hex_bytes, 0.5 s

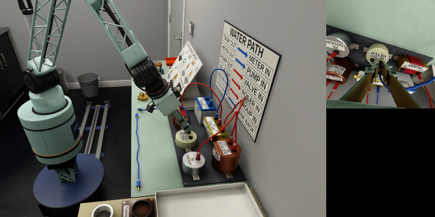R 101 617 793, 49 86 17, -30 -2 95, 13. Camera 701, 0 55 84, 100 0 0

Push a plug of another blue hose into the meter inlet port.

85080388D800800800FFF
